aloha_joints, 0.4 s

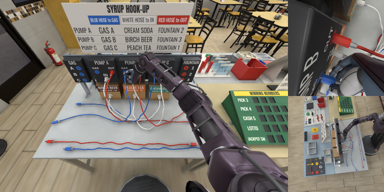R joints 64 17 -50 71 64 -72 159, 650 15 266, 53 81 -26, -9 -25 -96, 8, tips 9 29 103, 21 51 105, 4 49 105, -8 36 47, -18 35 43. Torso joints 726. Base. Head -9 49. Camera 120 -13 665, 66 -10 -75, -15 -99 0
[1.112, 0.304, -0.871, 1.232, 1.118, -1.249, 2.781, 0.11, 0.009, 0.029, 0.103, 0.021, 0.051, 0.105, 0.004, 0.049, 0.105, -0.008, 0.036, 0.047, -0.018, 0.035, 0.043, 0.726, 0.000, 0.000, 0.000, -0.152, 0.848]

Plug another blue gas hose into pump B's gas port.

[1.115, 0.285, -0.875, 1.210, 1.050, -1.209, 2.847, 0.00, 0.017, 0.061, 0.086, 0.017, 0.034, 0.097, 0.004, 0.032, 0.095, -0.009, 0.036, 0.047, -0.018, 0.035, 0.043, 0.726, 0.000, 0.000, 0.000, -0.152, 0.847]
